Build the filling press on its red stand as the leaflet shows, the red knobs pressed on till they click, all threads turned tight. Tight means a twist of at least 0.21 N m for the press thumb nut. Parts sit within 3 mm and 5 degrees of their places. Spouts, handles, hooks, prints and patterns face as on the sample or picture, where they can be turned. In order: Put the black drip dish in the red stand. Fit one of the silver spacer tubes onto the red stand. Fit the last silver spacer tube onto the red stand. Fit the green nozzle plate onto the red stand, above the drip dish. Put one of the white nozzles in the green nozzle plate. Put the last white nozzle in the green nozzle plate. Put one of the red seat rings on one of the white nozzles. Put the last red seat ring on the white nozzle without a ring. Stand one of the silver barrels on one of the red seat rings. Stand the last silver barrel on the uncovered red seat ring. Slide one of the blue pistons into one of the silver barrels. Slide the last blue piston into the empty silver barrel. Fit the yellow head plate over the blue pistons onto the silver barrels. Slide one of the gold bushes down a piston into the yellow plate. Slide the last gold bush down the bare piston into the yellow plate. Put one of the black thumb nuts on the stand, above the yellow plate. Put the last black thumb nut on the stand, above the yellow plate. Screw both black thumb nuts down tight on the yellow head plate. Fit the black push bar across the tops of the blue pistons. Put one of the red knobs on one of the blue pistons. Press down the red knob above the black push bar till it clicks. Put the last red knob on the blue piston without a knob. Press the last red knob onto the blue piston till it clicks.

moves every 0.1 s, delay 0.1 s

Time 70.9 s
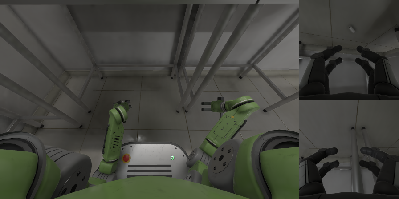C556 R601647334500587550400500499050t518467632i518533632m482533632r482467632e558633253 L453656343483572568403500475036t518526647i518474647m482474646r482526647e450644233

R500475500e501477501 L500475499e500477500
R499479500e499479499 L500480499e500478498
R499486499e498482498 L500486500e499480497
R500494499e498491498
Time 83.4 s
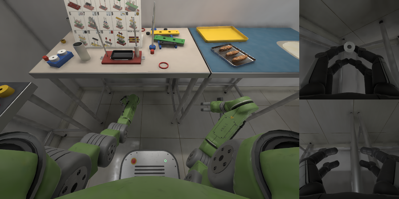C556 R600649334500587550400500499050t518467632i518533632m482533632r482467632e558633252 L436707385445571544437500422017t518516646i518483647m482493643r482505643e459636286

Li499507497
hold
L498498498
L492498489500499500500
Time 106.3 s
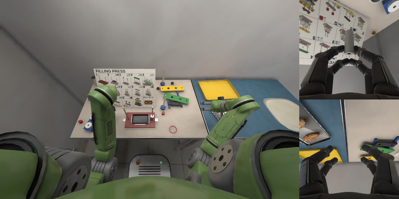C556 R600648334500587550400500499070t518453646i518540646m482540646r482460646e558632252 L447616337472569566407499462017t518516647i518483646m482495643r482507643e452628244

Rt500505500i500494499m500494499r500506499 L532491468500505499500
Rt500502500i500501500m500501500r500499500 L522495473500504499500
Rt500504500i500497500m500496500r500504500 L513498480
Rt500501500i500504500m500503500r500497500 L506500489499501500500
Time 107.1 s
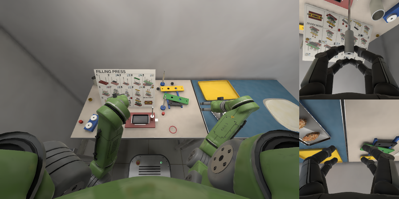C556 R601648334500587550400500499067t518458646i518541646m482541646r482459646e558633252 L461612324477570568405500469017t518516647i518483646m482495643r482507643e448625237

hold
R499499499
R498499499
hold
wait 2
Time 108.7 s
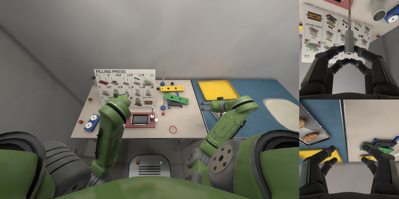C556 R600647334500587550400500499067t518458646i518542646m482541646r482459646e558633252 L461614325477570567405499469017t518516647i518483646m482495643r482507643e449626237

L499504499
L499505499
L500505499
L500505499
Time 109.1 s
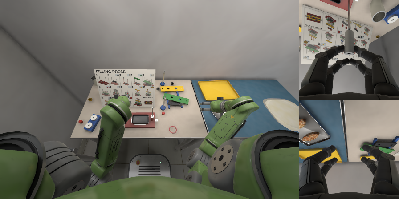C556 R600647334500587550400500499067t518458646i518542646m482541646r482459646e558633252 L461616325477570567405499469017t518516647i518483646m482495643r482507643e448627236

L500505499
L499505499
L499505499
L499505499
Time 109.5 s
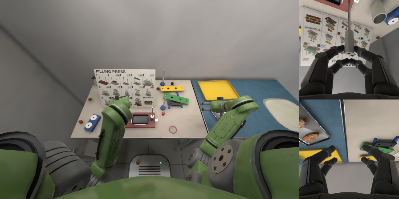C556 R600647334500587550400500499067t518458646i518542646m482541646r482459646e558633252 L461619325477570567405499469017t518516647i518483646m482495643r482507643e448629235

L500505499
L500502499
hold
hold
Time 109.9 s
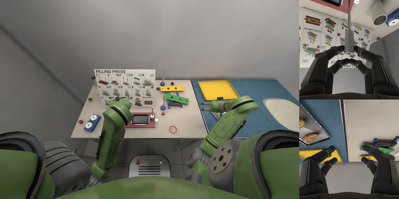C556 R600647334500587550400500499067t518458646i518542646m482541646r482459646e558633252 L461620325477570567405499469017t518516647i518483646m482495643r482507643e447629235

L499511499
L499524499
L499532499
L500535499
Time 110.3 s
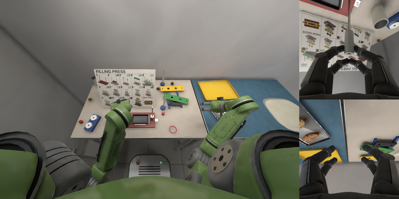C556 R600647334500587550400500499067t518458646i518542646m482541646r482459646e558633252 L461629325477570567405499468017t518516647i518483646m482495643r482507643e445633231

L500538499
L499538499
L499538498
L500538499
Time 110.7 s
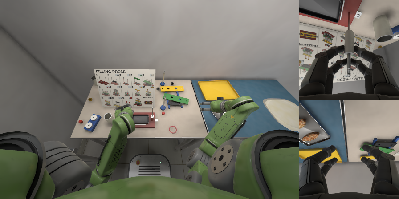C556 R600647334500587550400500499067t518458646i518542646m482541646r482459646e558633252 L461646325477570567405499468017t518516646i518483646m482495643r482507643e441637224

L500535499
L499530499
L499523498
L500516498
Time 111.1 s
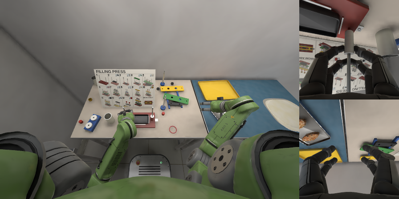C556 R600647334500587550400500499067t518458646i518542646m482541646r482459646e558633252 L461659325477570567405499468017t518516646i518483646m482495643r482507643e438638219

L500508499
hold
L499501499
hold
L500500500
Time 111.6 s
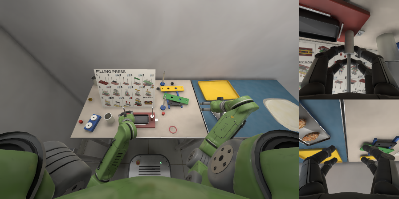C556 R600647334500587550400500499067t518458646i518542646m482541646r482459646e558633252 L461661325477570568405499468017t518516646i518483646m482495643r482507643e438638219

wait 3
Lt500489496i500515495m500505498
Lt500496498i500506498m500502499r500498499
Lt500501500i500499500m500499500r500501500
Lt500501500
Lt500501500i500498500m500498500r500502500
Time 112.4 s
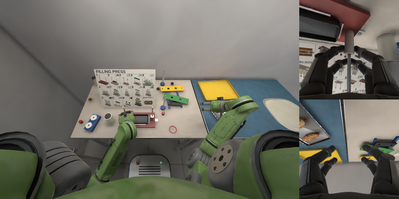C556 R600647334500587550400500499067t518458646i518542646m482541646r482459646e558633252 L461661325477570567405499469020t518518647i518482647m482494643r482508643e438638219

Lt500502500i500498500m500498500r500502500
Lt500504500i500496500m500495501r500505501
Lt500506500i500494500m500488502r500511502
Lt500504500i500496500m500487503r500512503
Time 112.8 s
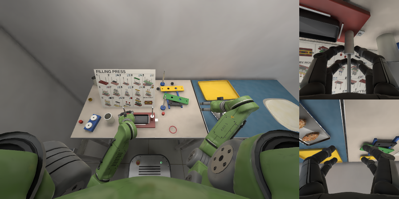C556 R600647334500587550400500499067t518458646i518542646m482541646r482459646e558633252 L461661325477570567405499469026t518521647i518479647m482490644r482511643e438638219

Lm500489502r500510502
Lm500493502
Lm500496501r500503501
Lr500502501
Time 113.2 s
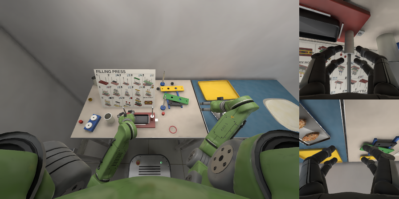C556 R600647334500587550400500499067t518458646i518542646m482541646r482459646e558633252 L461661325477570567405499469032t518524647i518476647m482477647r482522646e438638219

hold
hold
R498499502498493500500t500499500i500501500m500501500r500499500 L503496487
R495499506495486500500 L507491474t500501500m500499500r500501500
R491503513493479499500 L511486465
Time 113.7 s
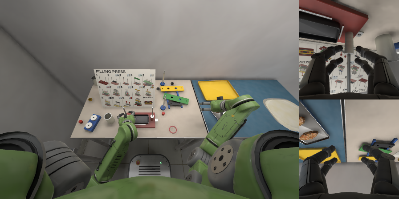C556 R599648335495588546401500489068t518458646i518542646m482541646r482458646e560631255 L463659320477570567405499469032t518524647i518476647m482476647r482524647e434637218

R488509522491473497500m500501500r500499500 L513480462t500502500i500498500m500497500r500503500
R486515529490470496500 L516468463499499500500t500506500i500493500m500493500r500507500
R486519532489470495500 L518456469498498499500
R485522533490470493500 L515447490498496499500
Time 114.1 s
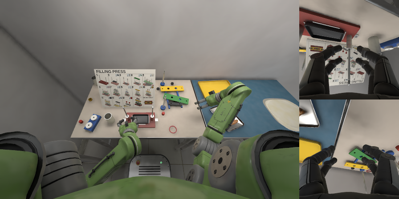C556 R593654346483595527414500449068t518458646i518542646m482542646r482458646e566624269 L469646305477571567405499468042t518529647i518471647m482471647r482529647e424632226

R484522532491470492500 L508443512497495499500
R483520529491470491500e501494520 L497448531497495499500e551485517
R482518525492471489500 L487456542497496499500
R482514519494475489500 L475468548497496499500
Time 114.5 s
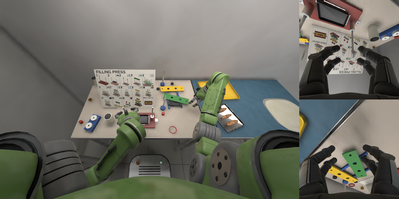C556 R586664358489599507446499416068t518458646i518542646m482542646r482458646e566620284 L469625316473574561408499461045t518530647i518469647m482469647r482531647e444628235

R483510512496479491500 L465479550497496499500
R486506506498484493500 L456491547497496498500
R491504503499489494500 L450502541497496498500
R495502500499494497500 L445511531497497498500
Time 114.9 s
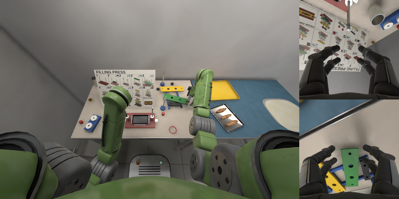C556 R581668362499600500468500405068t518458646i518542646m482542646r482458646e562618288 L451621336472579555410499456045t518531647i518469647m482469647r482531647e454626249

Re499496501 L442519521497497498500
L441526511497497498500
L441530502497497498500e490511501
L443532493496498498500e491510495
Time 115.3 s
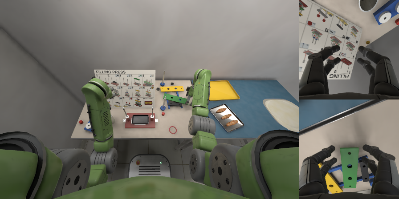C556 R580668362500600500470500405068t518458646i518542646m482542646r482458646e562617288 L426631342473583549412499452045t518531647i518469647m482469647r482531647e450630254

L446532487496498498500e493509492
L453530483497498498500
L462525482498498498500
L473520484498499499500
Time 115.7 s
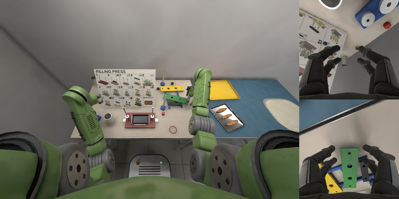C556 R581667362500600500470500405068t518458646i518542646m482542646r482458646e562617288 L406642335475586544413500450045t518531647i518469647m482469647r482531647e448633250

L482514487498499500500
L491507492499499500500
hold
L500500499
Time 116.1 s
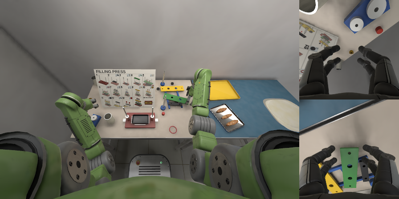C556 R581667362500600500470500405068t518458646i518542646m482542646r482458646e562617288 L401646332475587543414500450045t518531647i518469647m482469647r482531647e448634249

hold
R500500499
R501506498
R501513498
R501515498501501500500
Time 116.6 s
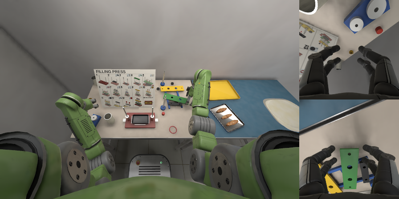C556 R581670362500600500470500405068t518458646i518542646m482542646r482458646e562618288 L401647332475587543414500450045t518531647i518469647m482469647r482531647e448634249

R501513500501500500500
R502507506500497500500
R504501512500495500500
R504499515501492500500
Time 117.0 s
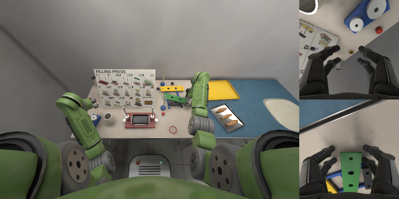C556 R582674365500600500473500404068t518458646i518542646m482543646r482458646e563618290 L401646332475587543414500450045t518531647i518469647m482469647r482531647e448634249

R503499515501490499500
R502499515500490500500
R502499515500490500500
R502499514501490500500
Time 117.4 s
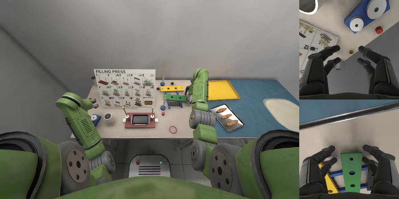C556 R583674372500600500488499401068t518458646i518542646m482543646r482458646e564614297 L401646332475587543414500450045t518531647i518469647m482469647r482531647e448634249

R499497512501491500500t500501500i500499500m500499500r500501500
R493488505
R484480498501498500500
R469482496
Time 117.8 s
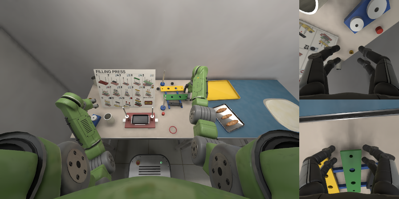C556 R580670374500600501497501400067t518458646i518542646m482542646r482458646e563612298 L401646332475587543414500449045t518531647i518469647m482469647r482531647e448634248

R456490498
R452496500
R455499501
R464501501e485498502
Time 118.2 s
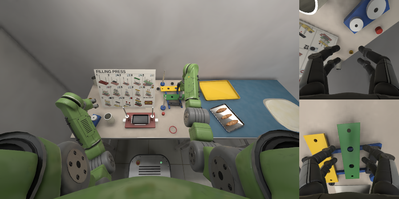C556 R561667375500600501497501400067t518458646i518542646m482542646r482458646e555613298 L401647332475587543414500449045t518531647i518469647m482469647r482531647e448634249

R474501500
R487500499
R497500498500500500500
hold
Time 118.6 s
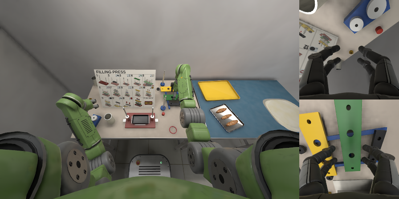C556 R554668375500600500497500400067t518458646i518542646m482542646r482458646e552613297 L401647332475587543414500449045t518531647i518469647m482469647r482531647e449634249

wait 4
R501499499
hold
hold
hold
R504505496500497500500
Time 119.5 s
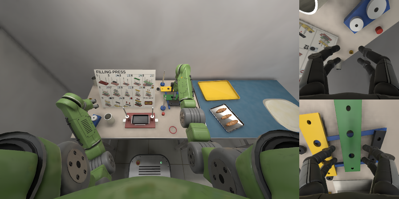C556 R554668375500600500497500400067t518458646i518542646m482542646r482458646e552613297 L401647332475587543414500449045t518531647i518469647m482469647r482531647e448634249

R507510494500495500500
R505514495
R502514497499499501500
R500509498
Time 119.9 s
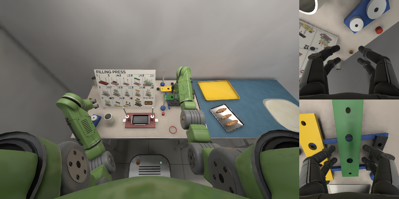C556 R556674373500600500502500400067t518458646i518542646m482542646r482458646e553616296 L401647332475587543414500450045t518531647i518469647m482469647r482531647e448634249

hold
hold
Rt500503500i500497500m500497500r500503500
Rt500508500i500492500m500491500r500508500
Rt500502500i500497500m500497500r500503500
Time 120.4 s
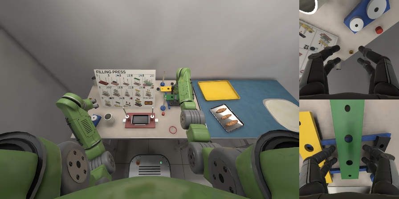C556 R556675373499600499502499400064t518460647i518540646m482541646r482460646e553616296 L401647332475587543414500450045t518531647i518469647m482469647r482531647e449634249

Rt500510499i500486498m500486498r500514498
Rt500504500i500497500m500497500r500503500
Rt500501500i500499500m500499500r500501500
Rt500509499i500486498m500486498r500514498
Rt500518496i500473493m500473493r500527493
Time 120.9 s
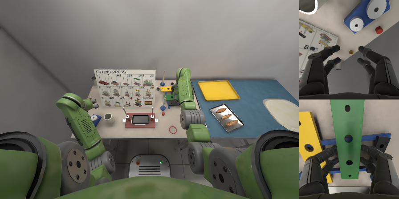C556 R556675373499600499502499400051t518466646i518534646m482534646r482466646e553616296 L401647332475587543414500450045t518531647i518469647m482469647r482531647e448634249

Rt500524493i500465489m500465489r500535489
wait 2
R496488497
R491477493
R483472486501500499500
R476473480
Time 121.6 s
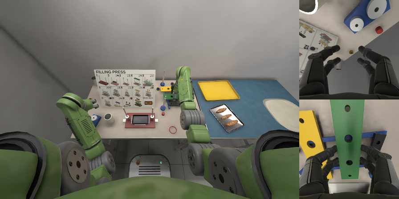C556 R553669371500600500502500400051t518466646i518534646m482534646r482466646e551615293 L401647332475587543414500449045t518531647i518469647m482469647r482531647e448634248

R478477482
R484483488
R492491494
hold
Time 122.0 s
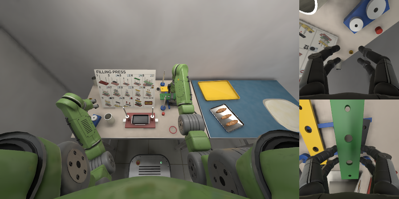C556 R545660365500600501502501400051t518466646i518534646m482534646r482466646e549614290 L401647332475587543414500449045t518531647i518469647m482469647r482531647e449634249

hold
R500499499500501500500
hold
R500499499500500500500
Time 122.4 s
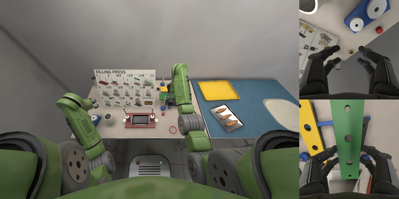C556 R544660365500600500501500400051t518466646i518534646m482534646r482466646e548613289 L401647332475587543414500450045t518531647i518469647m482469647r482531647e448634248

hold
R501498499
R501495499 L500495499
R500489499e500488500 L500489499e499491502
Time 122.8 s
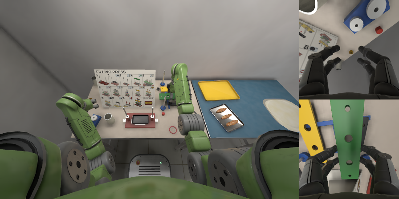C556 R545660365500600500501500400051t518466646i518534646m482534646r482466646e549613290 L401647332475587543414500450045t518531647i518469647m482469647r482531647e448634249

R500481499e500479500 L500482499e500482501
R500474499e500475501 L500475499e500476501
R500472498e500475501 L501472498e499475502
R500472499e500474501 L501472499e499476502
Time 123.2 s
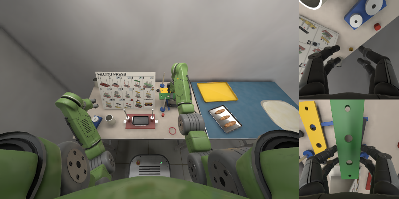C556 R545659365500600500501500400051t518466646i518534646m482534646r482466646e548611290 L401646332475587543414500449045t518531647i518469647m482469647r482531647e448632249

R500475499e500476501 L500475499e499477502
R501476499e500477501 L500477499e499478501
R501477499e500478501 L500478499e500478501
R500477499e500478501 L501477499e500478501
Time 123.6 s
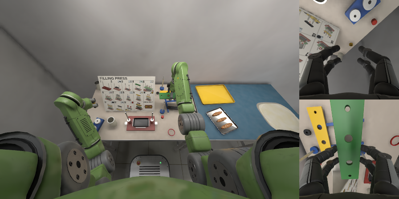C556 R545658365500600500501500400051t518466646i518534646m482534646r482466646e548610290 L401645332475587543414500449045t518531647i518469647m482469647r482531647e448632249

R500477499e500478501 L501478499e500478500
R500478499e500478500 L500480499e500479500
R501484498e500481500 L500484499e501481498
R500491498 L500491499e501488498
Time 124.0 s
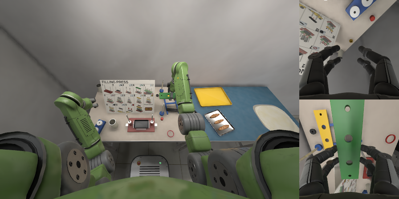C556 R545658365500600500501500400051t518466646i518534646m482534646r482466646e548611289 L401645332475587543414500450045t518531647i518469647m482469647r482531647e448632249

hold
hold
hold
hold
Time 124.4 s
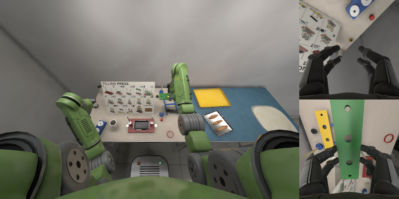C556 R544660365500600500501500400051t518466646i518534646m482534646r482466646e548612289 L401647332475587543414500450045t518531647i518469647m482469647r482531647e448634249

R499498498 L501499498
R489498491
R477497483
R464495474
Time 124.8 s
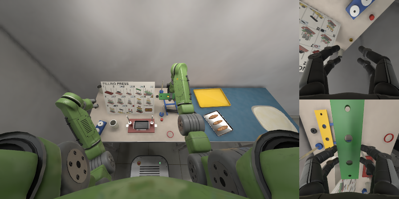C556 R541659363500600500501500400051t518466646i518534646m482534646r482466646e546613286 L401646332475587543414500449045t518531647i518469647m482469647r482531647e448634248

R454493468
R449491465
R448490464
R447491463
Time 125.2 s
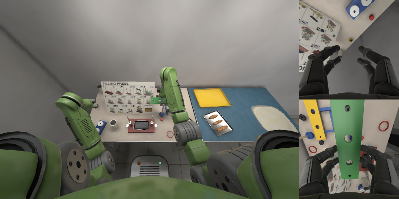C556 R522656350501600501501501400051t518466646i518534646m482534646r482466646e541615276 L401646332475587543414500449045t518531647i518469647m482469647r482531647e449634249

R448492462e487497483
R449494462e487494484 Le500499500
R449495463e488493486 Le500501500
R455499467e488497491
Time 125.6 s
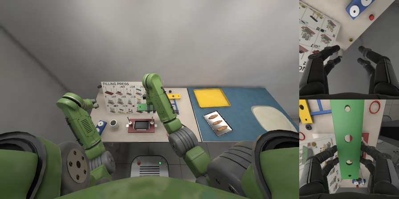C556 R499655334501600501501501400051t518466646i518534646m482534646r482466646e535614269 L401648332475587543414500449045t518531647i518469647m482469647r482531647e449634249

R462501473e489502493
R472505480e491504496
R481505487e494504498
R491503494e497502499
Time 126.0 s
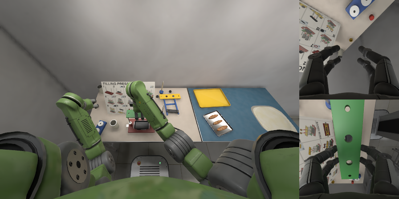C556 R484655324501600500501500400051t518466646i518534646m482534646r482466646e531614267 L401647332475587543414500450045t518531647i518469647m482469647r482531647e449634249

hold
R502499499500501501500
hold
R501499498
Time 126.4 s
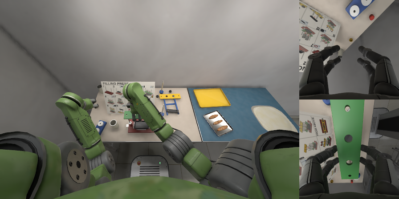C556 R482656323500600500500500400051t518466646i518534646m482534646r482466646e531615266 L401647332475587543414500450045t518531647i518469647m482469647r482531647e448634249

hold
R501501499499499501500
R501503499
R501504499499500501500
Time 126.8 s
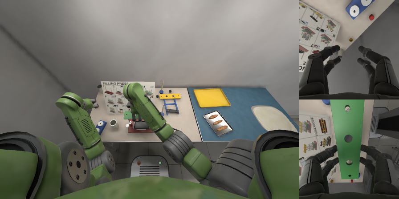C556 R482656323499600499501499400051t518466646i518534646m482534646r482466646e531615267 L401647332475587543414500450045t518531647i518469647m482469647r482531647e449634249

R501504498
R502504498
R501505498
R501505499
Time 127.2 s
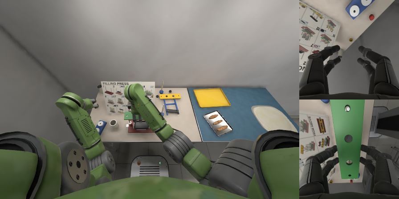C556 R482659322499600499501499400051t518466646i518534646m482534646r482466646e531617266 L401647332475587543414500450045t518531647i518469647m482469647r482531647e448634249

R501504499
R501505499
R501505499
R501504499
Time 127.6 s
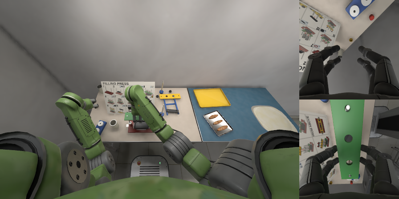C556 R482661322499600499501499400051t518466646i518534646m482534646r482466646e532618266 L401647332475587543414500450045t518531647i518469647m482469647r482531647e449634249

R501504499
R501505499
hold
hold
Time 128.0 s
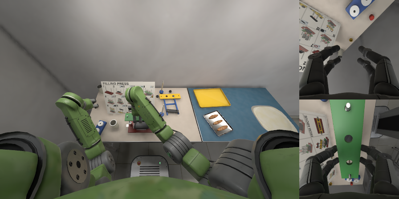C556 R482663322499600499501499400051t518466646i518534646m482534646r482466646e532619266 L401647332475587543414500450045t518531647i518469647m482469647r482531647e449634249

R501513499500500502500
R501526499
R501535499501500503500
R501537500501500503500
